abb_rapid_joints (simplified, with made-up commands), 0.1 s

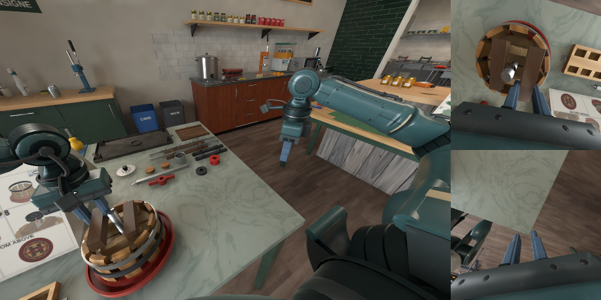R joints 115 86 -96 118 101 -106 -2, 338 -397 251, -1 0 -100, 57 -82 0, 21. L joints 104 33 -102 101 -79 84 65, 452 117 183, -1 1 -100, 1 100 0, 25. Torso joints 402. Base. Camera 105 -45 528, 71 -42 -57, -51 -86 0
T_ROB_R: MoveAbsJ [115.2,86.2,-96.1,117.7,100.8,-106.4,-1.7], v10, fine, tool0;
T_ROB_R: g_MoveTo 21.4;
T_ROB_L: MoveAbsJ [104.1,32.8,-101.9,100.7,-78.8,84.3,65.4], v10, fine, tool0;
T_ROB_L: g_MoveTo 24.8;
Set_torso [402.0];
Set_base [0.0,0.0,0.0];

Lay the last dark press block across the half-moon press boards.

T_ROB_L: MoveAbsJ [103.7,32.5,-102.0,101.0,-79.5,83.4,66.6], v40, fine, tool0;
T_ROB_L: g_MoveTo 1.3;
Set_base [0.0,-0.1,0.0];
